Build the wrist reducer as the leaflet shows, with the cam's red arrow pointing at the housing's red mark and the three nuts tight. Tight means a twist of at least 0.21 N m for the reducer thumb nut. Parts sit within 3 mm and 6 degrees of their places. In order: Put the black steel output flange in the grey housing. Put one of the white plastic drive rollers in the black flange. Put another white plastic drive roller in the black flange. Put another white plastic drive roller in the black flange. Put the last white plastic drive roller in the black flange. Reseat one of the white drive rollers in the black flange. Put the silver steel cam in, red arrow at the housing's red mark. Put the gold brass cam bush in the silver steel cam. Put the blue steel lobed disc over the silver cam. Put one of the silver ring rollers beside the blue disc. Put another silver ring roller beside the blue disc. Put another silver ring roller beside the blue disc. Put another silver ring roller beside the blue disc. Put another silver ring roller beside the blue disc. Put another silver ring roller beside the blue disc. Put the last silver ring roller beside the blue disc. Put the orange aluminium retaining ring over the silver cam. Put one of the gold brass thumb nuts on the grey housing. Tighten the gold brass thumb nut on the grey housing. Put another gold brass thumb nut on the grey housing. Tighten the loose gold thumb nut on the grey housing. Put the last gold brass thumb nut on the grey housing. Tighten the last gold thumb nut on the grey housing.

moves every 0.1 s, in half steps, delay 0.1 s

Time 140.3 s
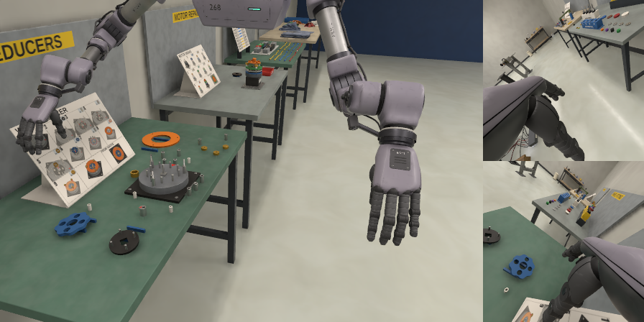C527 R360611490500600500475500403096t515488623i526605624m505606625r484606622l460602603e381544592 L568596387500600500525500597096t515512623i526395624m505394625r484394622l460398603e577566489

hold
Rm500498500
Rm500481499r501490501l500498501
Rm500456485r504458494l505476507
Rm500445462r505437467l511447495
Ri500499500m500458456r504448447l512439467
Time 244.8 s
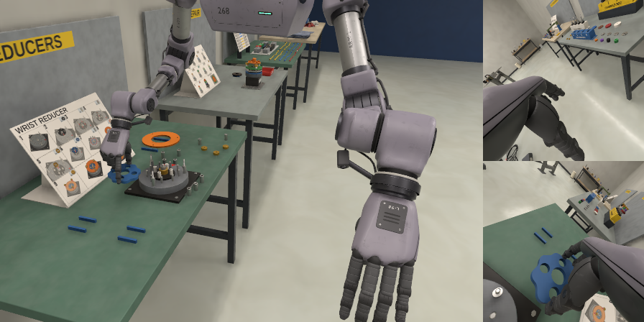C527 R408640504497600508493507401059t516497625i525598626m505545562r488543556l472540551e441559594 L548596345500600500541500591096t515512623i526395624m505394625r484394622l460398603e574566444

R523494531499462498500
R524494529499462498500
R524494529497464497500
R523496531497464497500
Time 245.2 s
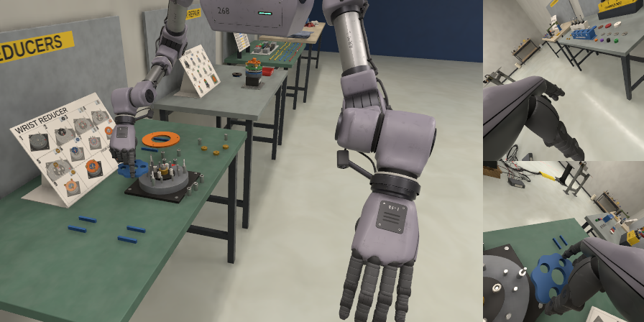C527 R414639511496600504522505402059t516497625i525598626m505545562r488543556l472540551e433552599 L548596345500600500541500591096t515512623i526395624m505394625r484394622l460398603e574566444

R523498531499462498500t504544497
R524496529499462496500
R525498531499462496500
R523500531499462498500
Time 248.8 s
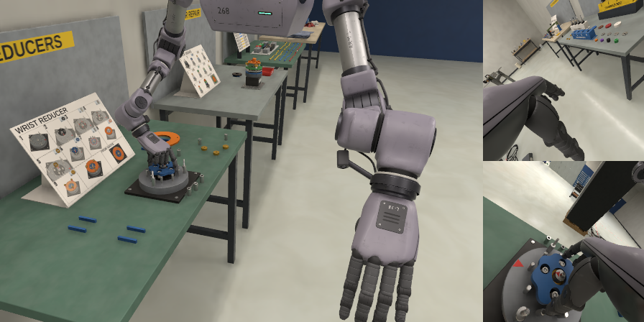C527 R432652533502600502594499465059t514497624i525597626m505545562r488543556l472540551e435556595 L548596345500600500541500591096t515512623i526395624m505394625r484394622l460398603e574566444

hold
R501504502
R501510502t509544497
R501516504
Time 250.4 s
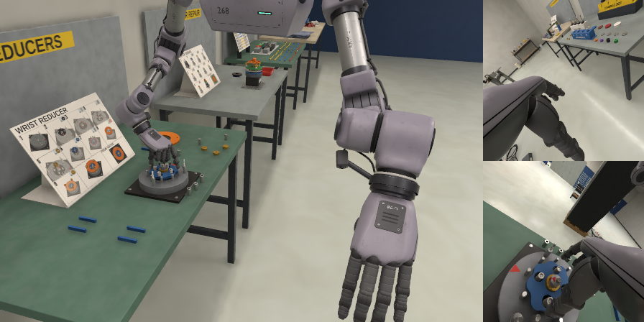C527 R437646530502600502595499469062t513496625i525599626m505545562r488543556l472540551e441558595 L548597346500600500541500591096t515512623i526395624m505394625r484394622l460398603e574566444

R582516434498474501500m500498507r500497507l500499504
R578536437500476502500m500499507r500499506l500499505
R564542448500480502500t501500500m500500505r500500504l500499504
R544538466500486500500i500501500r500500503l500499503
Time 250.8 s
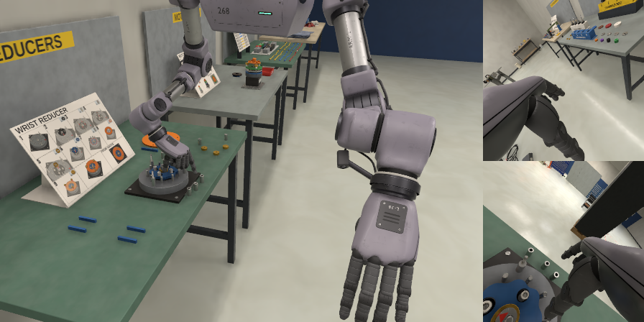C527 R454651517500600500599500486064t514493624i525600626m505543571r489540564l473538557e469572577 L548596345500600500541500591096t515512623i526395624m505394625r484394622l460398603e574566444

R523530481500492500500m500501502
R508516494l500500501
Rt500499500m500500501
hold
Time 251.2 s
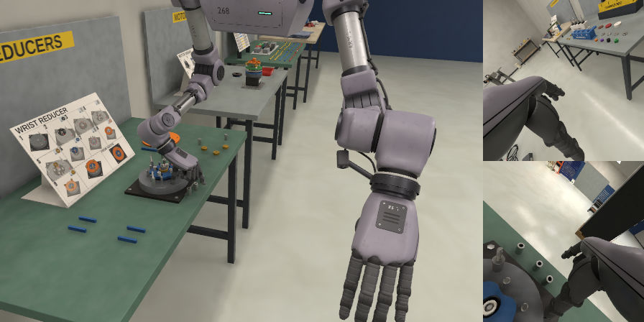C527 R458656513500600500600500492065t515493624i525601626m505544574r489540566l473538559e473574571 L548596345500600500541500591096t515512623i526395624m505394625r484394622l460398603e574566444

hold
Rt500504500i500499500
Rt500507500i499496500
Rt500510500i499493500
Rt500510500i499491500
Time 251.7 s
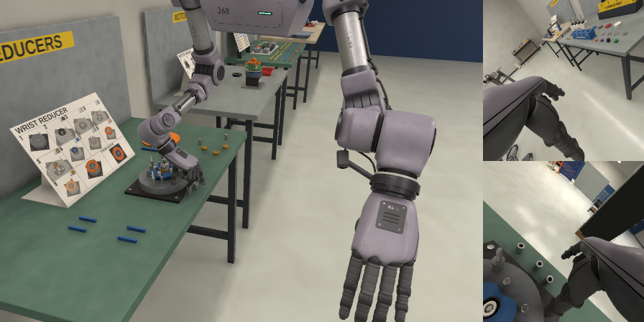C527 R458656513500600500600500492058t515498625i525597626m505543574r489540566l473538559e473574571 L548596345500600500541500591096t515512623i526395624m505394625r484394622l460398603e574566444

Rt500510500i499491500
Rt500511500i499491500
Rt500511500i499491500
Rt500510500i499491500
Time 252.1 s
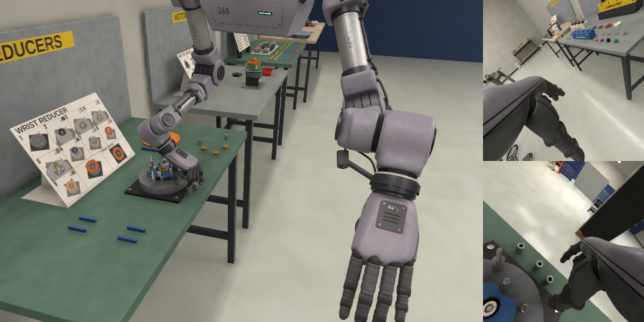C527 R458656513500600500600500492039t515510625i524586626m505543574r489540566l473538559e473574571 L548596345500600500541500591096t515512623i526395624m505394625r484394622l460398603e574566444

Rt500509500i499491500
Rt500508500i499490500
Rt500507500i499490500
Rt500508499i499493499
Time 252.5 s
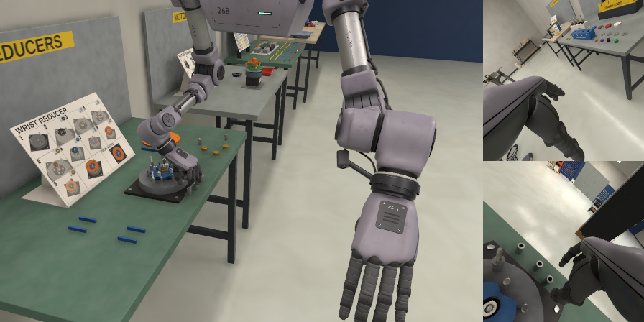C527 R458656513500600500600500492023t515521625i523574626m505543574r489540566l473538559e473574571 L548596345500600500541500591096t515512623i526395624m505394625r484394622l460398603e574566444

Rt500503499i499493499
Rt500503500
Rt500505499i499491498m500500499r500500499
Rt500499500i500499500m500501500r500501500
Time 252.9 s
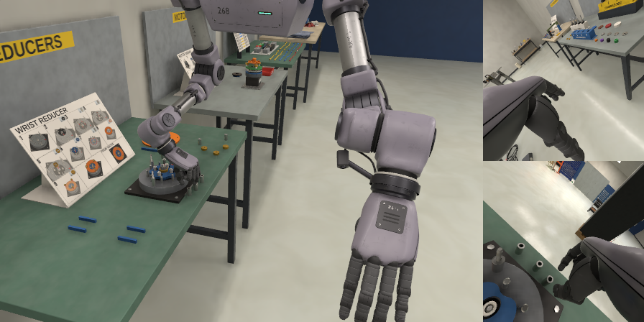C527 R458656513500600500600500492014t515526624i522566625m505543574r489540566l473538559e473574571 L548596345500600500541500591096t515512623i526395624m505394625r484394622l460398603e574566444

Rt500501500m500500501r500500501
Rt501509498i500493498m500500499r500500499l500500499
R499508504t500499501i500501501m500499500r500499500l500499500
R501522511t500498501i500502501
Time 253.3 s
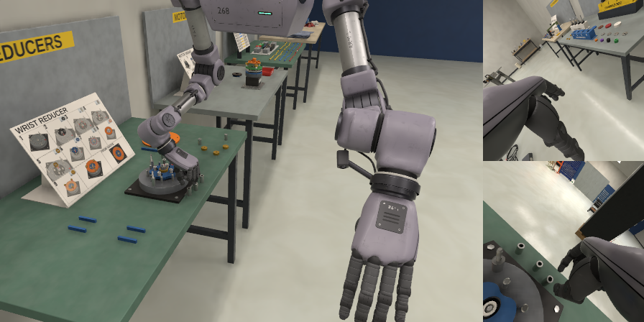C527 R458656513500600500600500492005t515532623i522560624m505544574r489540566l473538559e473574571 L548596345500600500541500591096t515512623i526395624m505394625r484394622l460398603e574566444

R501532513m500500501r500500501l500500501
R500534506
R500526502
hold
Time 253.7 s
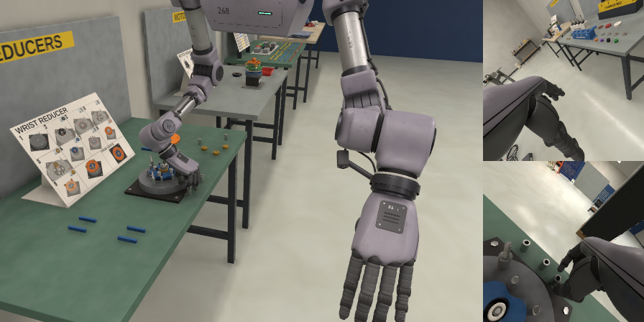C527 R458662515500600500600500492012t515528625i522565626m505543574r489540566l473537560e472574571 L548596345500600500541500591096t515512623i526395624m505394625r484394622l460398603e574566444

hold
hold
Rt500503500i500497500
Rt500506500i499494500
Rt500506500
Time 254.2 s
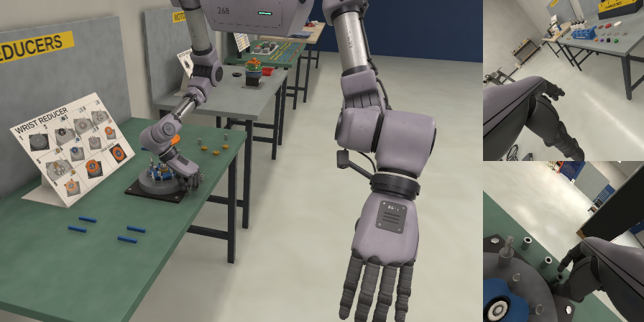C527 R458663515500600500600500492011t515528625i522564626m505543575r489540566l473538560e472574570 L548596345500600500541500591096t515512623i526395624m505394625r484394622l460398603e574566444

Rt500506500i499494500
Rt500501500i500495500
Rt501504498i500494498m500500499r500500499l500500499
Rt501509497i499491496m500500497r500500497l500500498
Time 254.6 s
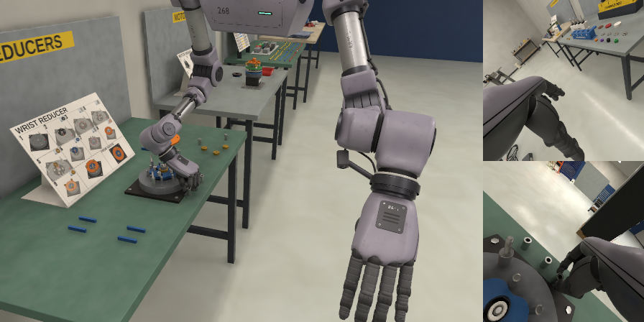C527 R458663515500600500600500492004t515533625i521559627m505543575r489540566l473538560e472574570 L548596345500600500541500591096t515512623i526395624m505394625r484394622l460398603e574566444

Rt501513496i499489495l500500497
R498496500t502513496m500500497r500500497
R498474500m500500497r500500497l500500498
R493450502m500500497r500500497l500500498
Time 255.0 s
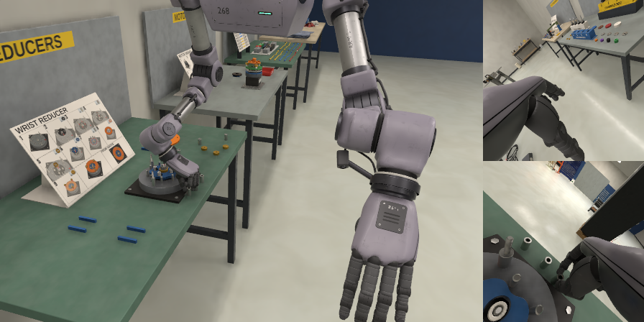C527 R458662515500600500600500492002t513534624i521557625m505544571r489540563l473538557e472574571 L548596345500600500541500591096t515512623i526395624m505394625r484394622l460398603e574566444

R476430513i499489496m500500497r500500497l500500498
R458422520
R442436527t504511497m500500497r500501497l500501498
R437458530
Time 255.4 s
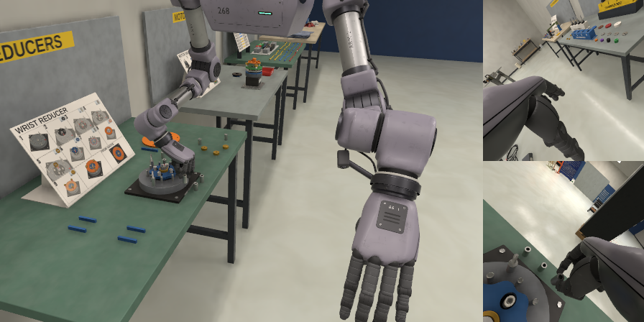C527 R452647518500600500600500492001t513534624i521558626m505544568r489540559l473538555e462570582 L548596345500600500541500591096t515512623i526395624m505394625r484394622l460398603e574566444

R451484525m500500497r500501498l500501498
R470504513
R491510504500500500500m500501498r500501499l500501498
R498504501
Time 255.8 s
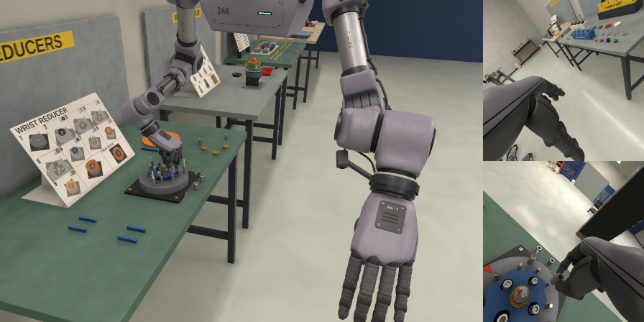C527 R443645522500600500600500492002t514534624i521558626m505544565r488541557l473539553e451567587 L548596345500600500541500591096t515512623i526395624m505394625r484394622l460398603e574566444

hold
Rm500501499r500501499l500501499
hold
R500502502501500496500
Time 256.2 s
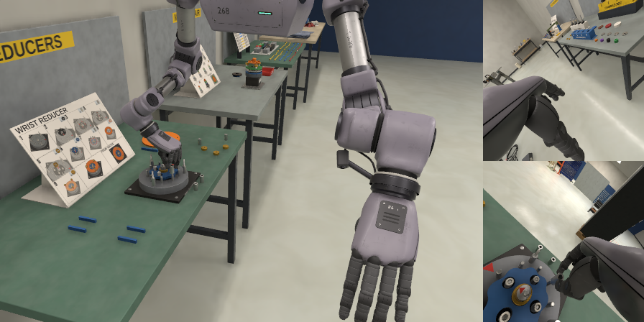C527 R443645523500600500600500492003t514534624i521558626m505545563r488543556l472540551e451566587 L548596345500600500541500591096t515512623i526395624m505394625r484394622l460398603e574566444

R498506501501500494500
R498510501
R500512500
R500512502491500496500
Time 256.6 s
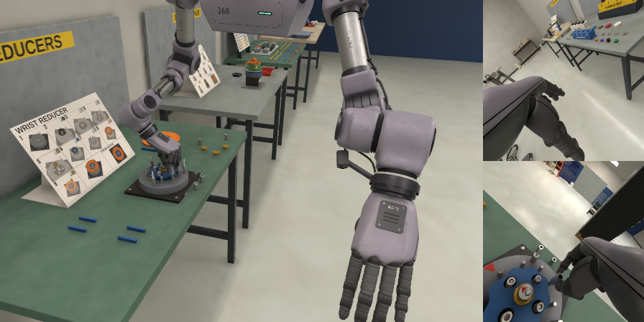C527 R443647523502600501600498492003t514534624i521558626m505545563r488543556l472540551e450567586 L548596345500600500541500591096t515512623i526395624m505394625r484394622l460398603e574566444

R497510503484500492500
R497510505
R502514500500500500500
R503520495509500504500
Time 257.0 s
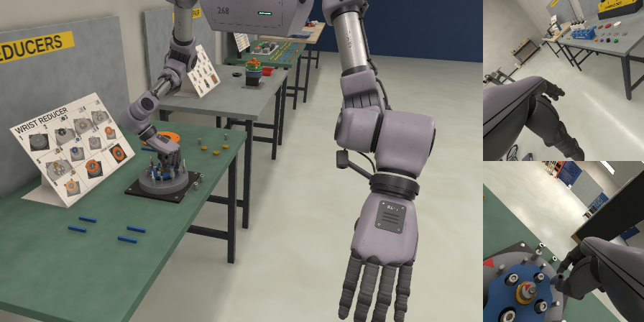C527 R443650523506600494599494492003t514534624i521558626m505545563r488543556l472540551e447566587 L548596345500600500541500591096t515512623i526395624m505394625r484394622l460398603e574566444

R501524496515500508500
R500518498
R500510500
R500504500502500500500
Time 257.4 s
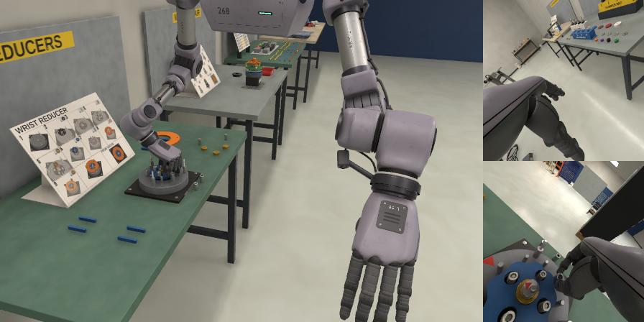C527 R443653523503600501600497492003t514534624i521558626m505545563r488543556l472540551e452569583 L548596345500600500541500591096t515512623i526395624m505394625r484394622l460398603e574566444

hold
R500500500
hold
hold
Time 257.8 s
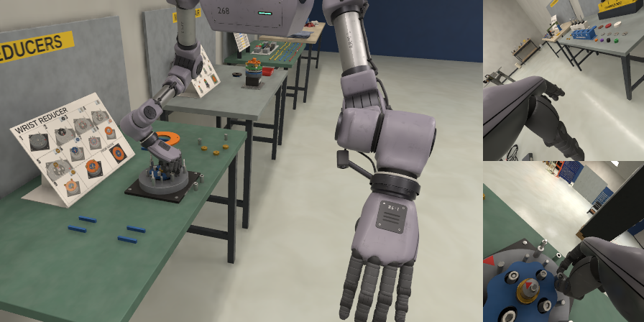C527 R443654523502600501600498492003t514534624i521558626m505545563r488543556l472540551e452570582 L548596345500600500541500591096t515512623i526395624m505394625r484394622l460398603e574566444

Rt503508498i499491497
Rt501503499i500497499
Rt500499500i500501500
hold
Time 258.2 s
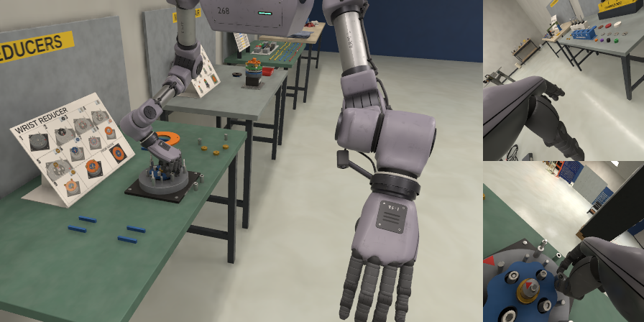C527 R443654523502600501600498492004t514534624i521559626m505545563r488543556l472540551e452570582 L548596345500600500541500591096t515512623i526395624m505394625r484394622l460398603e574566444

Rt500499500
Rt500498500i500501500
Rt500496500i500503500
Rt501493500i501506499m500499503r500499503l500499502
Rt501492501i500505500m500498507r500498506l501498505
Rt501492501i500503500m500498507r500497507l501497506
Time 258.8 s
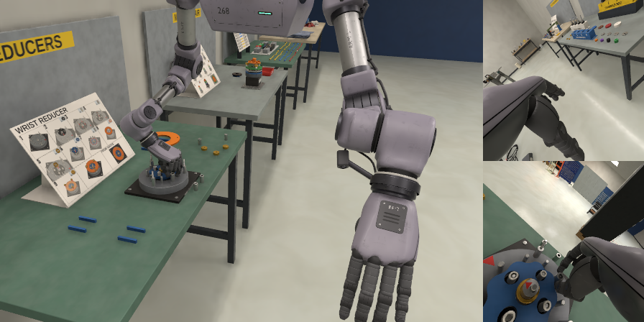C527 R443654523503600501600498492009t514531623i522564625m505545564r488542557l472540552e452570582 L548596345500600500541500591096t515512623i526395624m505394625r484394622l460398603e574566444

R500496502t501493501m500499507r500499506l500498505
R503476503500502500500t501494501m500500505r500500504l500500504
R511454507500506500500t502495501r500500503
R536448521500516502500t500501500l500500502
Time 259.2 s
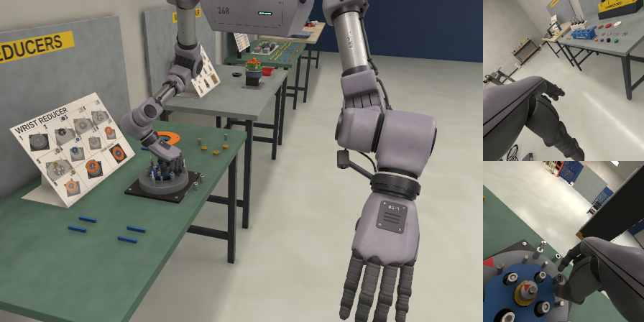C527 R444650523502600501600498491016t515524625i522566626m505543573r489540565l473538558e452567586 L548596345500600500541500591096t515512623i526395624m505394625r484394622l460398603e574566444

R565458537500528502500t500504500
R582482545498534501500
R578512542500534502500
R567540537500528502500
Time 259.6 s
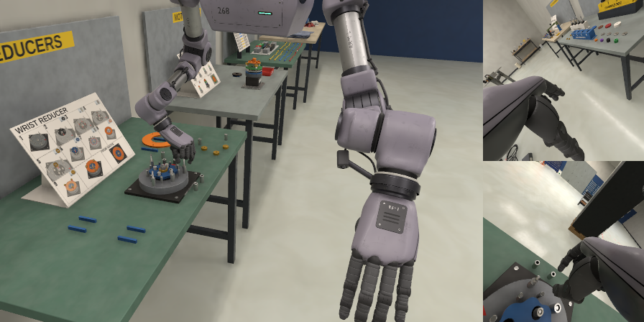C527 R457644531501600501595499470013t516527625i522566626m505543574r489540566l473537560e468557598 L548596346500600500541500591096t515512623i526395624m505394625r484394622l460398603e574566444

R547556526500520502500
R525552515500512502500
R509538504
R500518500
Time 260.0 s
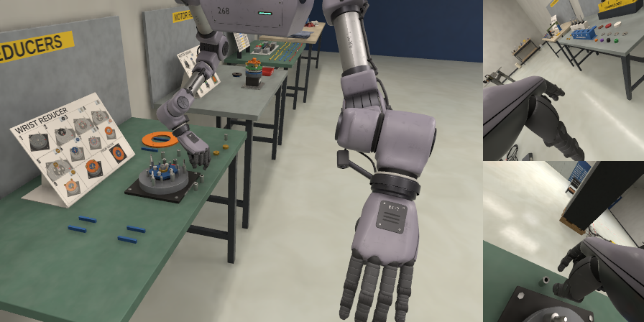C527 R466654536500600501591500458012t516527625i522566626m505543574r489540566l473537560e476557596 L548596345500600500541500591096t515512623i526395624m505394625r484394622l460398603e574566444

R500506500
hold
R500500500
hold
hold
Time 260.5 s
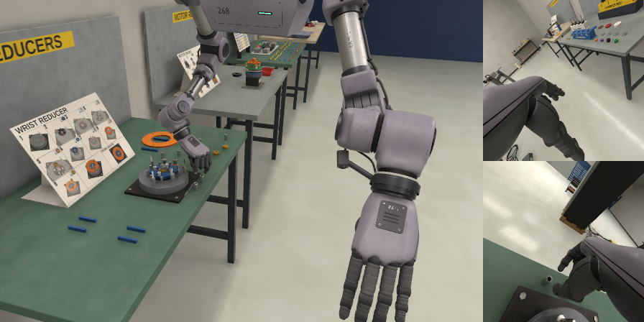C527 R466656536500600501591500458012t516527625i522566626m505543574r489540566l473537560e476557595 L548596345500600500541500591096t515512623i526395624m505394625r484394622l460398603e574566444

hold
R499500498
hold
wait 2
R503514511
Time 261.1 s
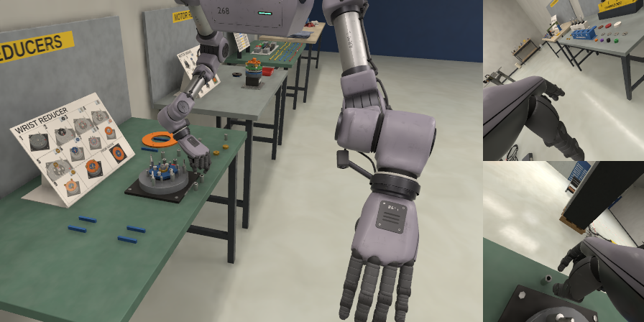C527 R466656536500600501591500458012t516527625i522566626m505543574r489540566l473537560e475558595 L548596345500600500541500591096t515512623i526395624m505394625r484394622l460398603e574566444

R508530518
R507536514
R503530503
R500518500
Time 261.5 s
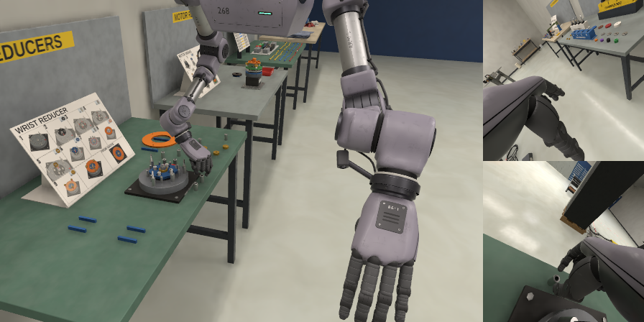C527 R467661538500600501591500458012t516527625i522566626m505543574r489540566l473537560e475558594 L548596346500600500541500591096t515512623i526395624m505394625r484394622l460398603e574566444

hold
hold
hold
Rt500502500i500498500
Rt499505500i499495500
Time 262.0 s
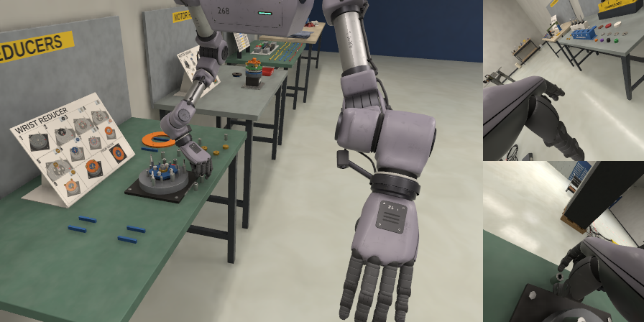C527 R467663538500600501591500458012t516527625i522566626m505543574r489540566l473537560e475559593 L548596345500600500541500591096t515512623i526395624m505394625r484394622l460398603e574566444

Rt499505500
Rt500506500i500494500
Rt500505500i499494500
Rt500501500i500498500
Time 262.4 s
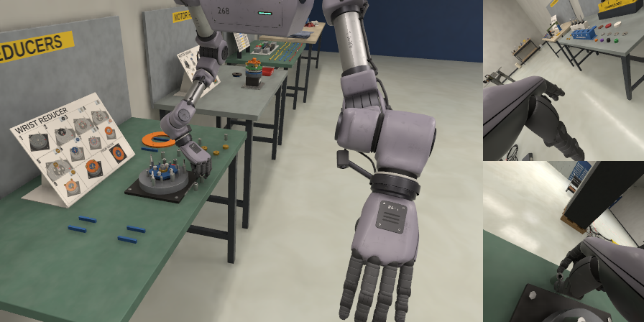C527 R467663538500600501591500458004t515532625i522560626m505543574r489540566l473537560e475559593 L548596345500600500541500591096t515512623i526395624m505394625r484394622l460398603e574566444

Rt501505498i500495498l500500499
Rt501510496i499491496m500500497r500500497l500500498
R500498500t501513495i499489495l500500497
R500478500m500500497r500500497
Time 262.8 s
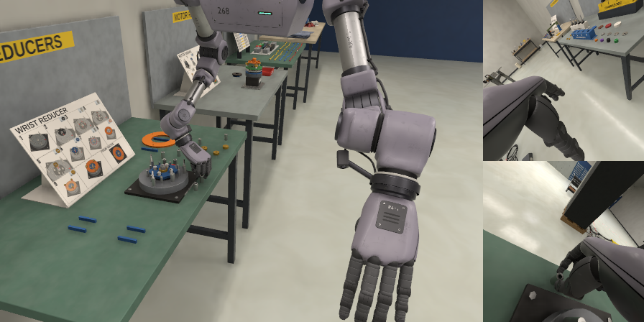C527 R467663538500600501591500458002t514534624i521558625m505543572r489540564l473537558e475559593 L548596345500600500541500591096t515512623i526395624m505394625r484394622l460398603e574566444

R498454500t503511497i499489496m500500497r500500497l500500498
R488434497500504500500m500500497l500500498
R477420494500512500500m500500497r500500497l500500498
R461420490500520500500
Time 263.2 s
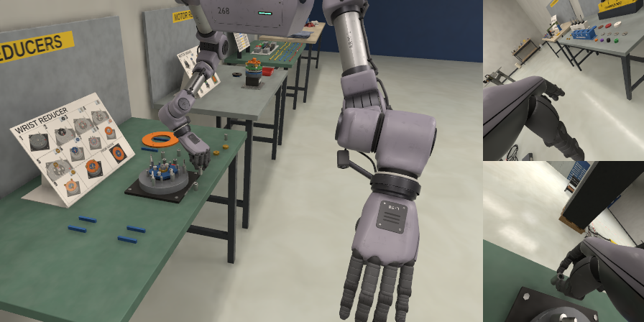C527 R464650537499600501589501455001t513535624i521558625m505543568r489540560l473537555e473553600 L548596345500600500541500591096t515512623i526395624m505394625r484394622l460398603e574566444

R448426485498526500500m500500497r500501497l500501498
R439444481499530498500
R437468480500530498500
R447506483500526500500t504511497m500501498r500501498l500501498
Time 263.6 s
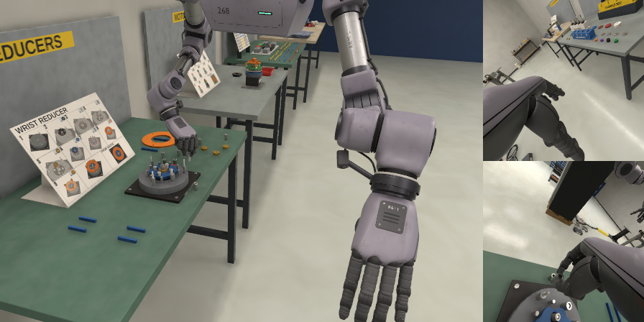C527 R454638534500600501579500439001t513535624i521558625m505544565r488541558l473538553e459546608 L548596346500600500541500591096t515512623i526395624m505394625r484394622l460398603e574566444

R460534486498520500500
R477540492498512500500
R490530498m500501499r500501499l500501499
R500516500
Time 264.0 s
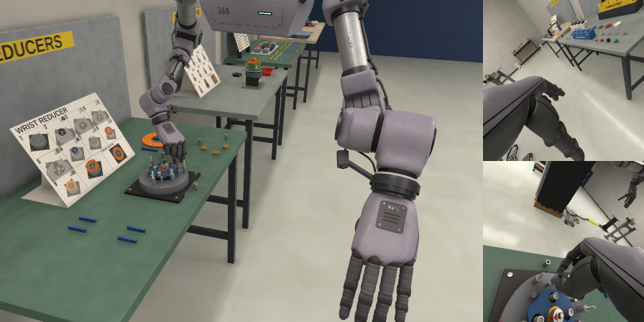C527 R446644532501600500571499430002t514535624i521558625m505545564r488542556l472539551e450548606 L548596345500600500541500591096t515512623i526395624m505394625r484394622l460398603e574566444

hold
hold
hold
R500502502501500496500
R498504501500500494500
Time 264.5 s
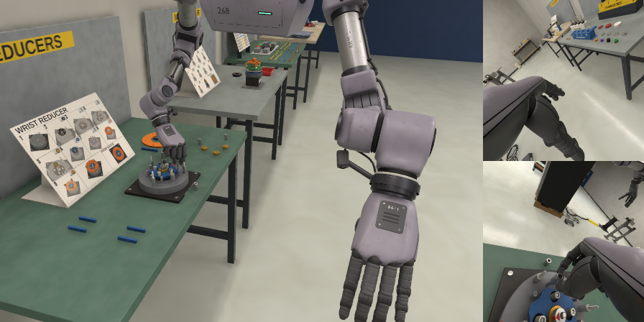C527 R446645532501600500571500430002t514535624i521558625m505545563r488543555l472540551e451548606 L548596345500600500541500591096t515512623i526395624m505394625r484394622l460398603e574566444

R498508501499500496500
R500512502499500496500t505511497
R500512502494500490500
R493512502489500487500
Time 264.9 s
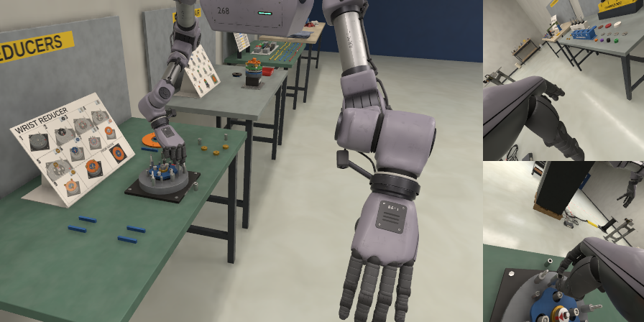C527 R447647532505600500571496430002t514535624i521558625m505545563r488543555l472540551e448549605 L548596345500600500541500591096t515512623i526395624m505394625r484394622l460398603e574566444

R496512501
R500512498500500500500
R505520497506500508500
R505524497510500511500
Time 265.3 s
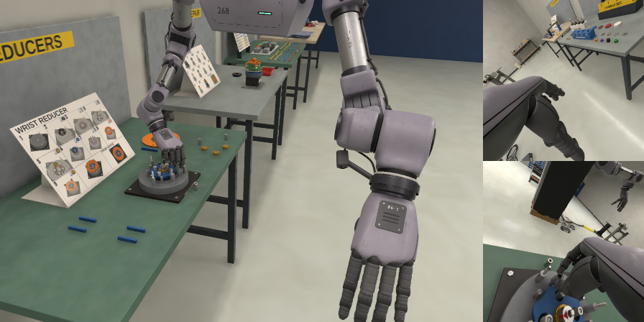C527 R446650532510599495571490430003t515534624i521559625m505545563r488543555l472540551e445550604 L548596345500600500541500591096t515512623i526395624m505394625r484394622l460398603e574566444

R504518499506500508500
R500508500
R500504502
hold
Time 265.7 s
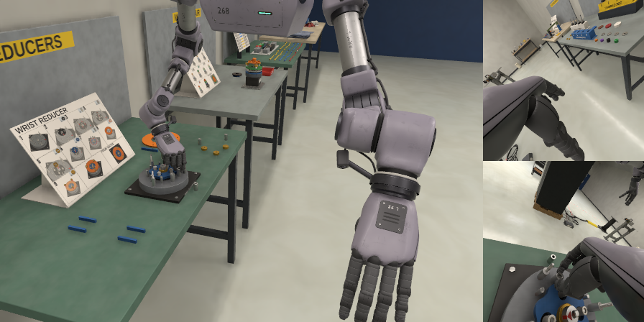C527 R446653532504600499571496430003t515535624i521559625m505545563r488543555l472540551e451553602 L548596345500600500541500591096t515512623i526395624m505394625r484394622l460398603e574566444

hold
Rt501505499i499494498
Rt500499500i500499500
Ri500501500
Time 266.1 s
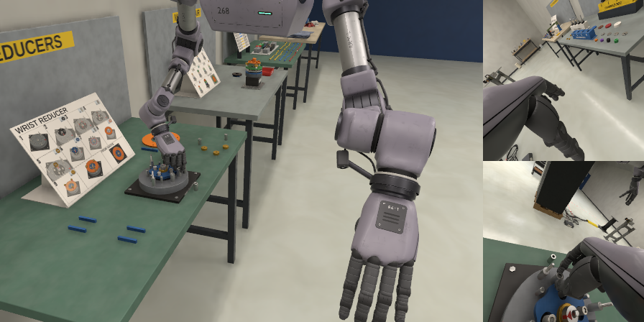C527 R446653532504600500571497430003t515535624i522560626m505545563r488543555l472540551e451553602 L548596345500600500541500591096t515512623i526395624m505394625r484394622l460398603e574566444

R502504500500500500500
Rt500498500i500500499
Ri500501499
Rt500494501i500504500
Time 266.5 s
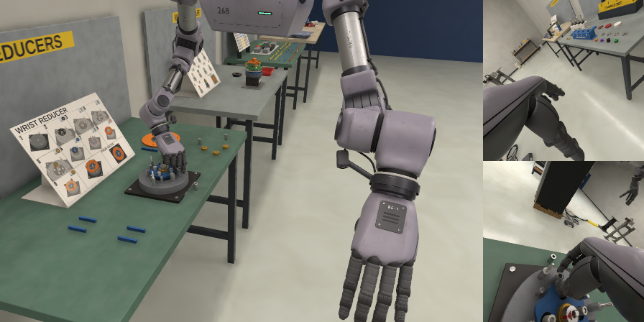C527 R446653532504600500571497430005t515534624i522561625m505545563r488543555l472540551e451553602 L548596345500600500541500591096t515512623i526395624m505394625r484394622l460398603e574566444

Rt500493500
Rt500492501
R500504502
R502492500t501493501
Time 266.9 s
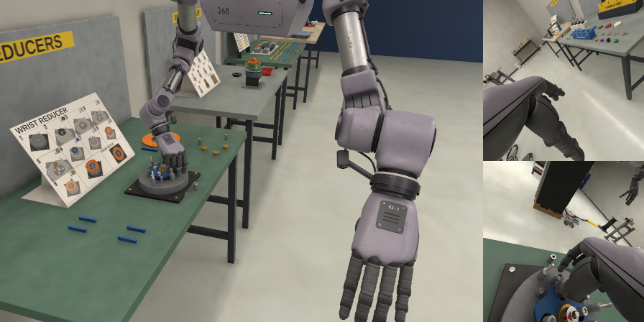C527 R447653532504600500571497430009t515531623i522565626m505545563r488543555l472540551e451553602 L548596345500600500541500591096t515512623i526395624m505394625r484394622l460398603e574566444

R509474496500504500500
R529464483501510502500t500499500m500499503r500499503l500499502
R558468465501520504500t499502500m500499506r500498506l500498505
R566496459500522506500t499503500r500497507l501498506
